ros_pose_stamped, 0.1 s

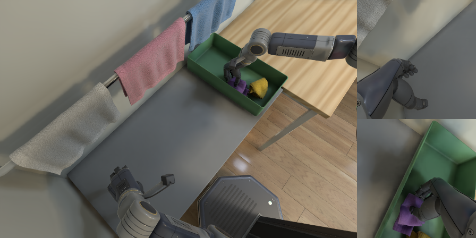R 481 -346 35, -40 12 -91, 90 -11 -41, 14, tips 16 32 124, 21 61 126, 4 62 125, -12 56 122, -28 57 109. L 471 236 124, 0 0 -100, -100 9 0, 74, tips 15 -3 124, 21 -91 125, 4 -92 125, -13 -92 122, -28 -93 108. Camera 315 171 775, 28 -28 -92, -74 -67 -3
right_pose: {position: {x: 0.4810, y: -0.3459, z: 0.0354}, orientation: {x: -0.737, y: -0.642, z: 0.115, w: 0.180}}
right_gripper: {position: 0.0141}
right_thumb: {thumb_x: 0.0157, thumb_y: 0.0322, thumb_z: 0.1244}
right_index: {index_x: 0.0212, index_y: 0.0610, index_z: 0.1256}
right_middle: {middle_x: 0.0037, middle_y: 0.0616, middle_z: 0.1250}
right_ring: {ring_x: -0.0125, ring_y: 0.0560, ring_z: 0.1218}
right_little: {little_x: -0.0281, little_y: 0.0570, little_z: 0.1092}
left_pose: {position: {x: 0.4706, y: 0.2363, z: 0.1244}, orientation: {x: -0.673, y: 0.739, z: 0.001, w: 0.003}}
left_gripper: {position: 0.0737}
left_thumb: {thumb_x: 0.0149, thumb_y: -0.0026, thumb_z: 0.1243}
left_index: {index_x: 0.0212, index_y: -0.0912, index_z: 0.1251}
left_middle: {middle_x: 0.0042, middle_y: -0.0915, middle_z: 0.1250}
left_ring: {ring_x: -0.0128, ring_y: -0.0917, ring_z: 0.1219}
left_little: {little_x: -0.0281, little_y: -0.0932, little_z: 0.1078}

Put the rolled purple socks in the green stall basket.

right_pose: {position: {x: 0.4834, y: -0.3455, z: 0.0342}, orientation: {x: -0.739, y: -0.645, z: 0.099, w: 0.166}}
right_gripper: {position: 0.0162}
right_thumb: {thumb_x: 0.0147, thumb_y: 0.0302, thumb_z: 0.1244}
right_index: {index_x: 0.0212, index_y: 0.0630, index_z: 0.1256}
right_middle: {middle_x: 0.0037, middle_y: 0.0646, middle_z: 0.1250}
right_ring: {ring_x: -0.0125, ring_y: 0.0620, ring_z: 0.1218}
right_little: {little_x: -0.0281, little_y: 0.0640, little_z: 0.1092}
left_pose: {position: {x: 0.4705, y: 0.2364, z: 0.1244}, orientation: {x: -0.673, y: 0.739, z: 0.000, w: 0.003}}
left_gripper: {position: 0.0740}
left_thumb: {thumb_x: 0.0150, thumb_y: -0.0033, thumb_z: 0.1243}
left_index: {index_x: 0.0212, index_y: -0.0917, index_z: 0.1251}
left_middle: {middle_x: 0.0043, middle_y: -0.0917, middle_z: 0.1250}
left_ring: {ring_x: -0.0120, ring_y: -0.0919, ring_z: 0.1219}
left_little: {little_x: -0.0281, little_y: -0.0934, little_z: 0.1078}
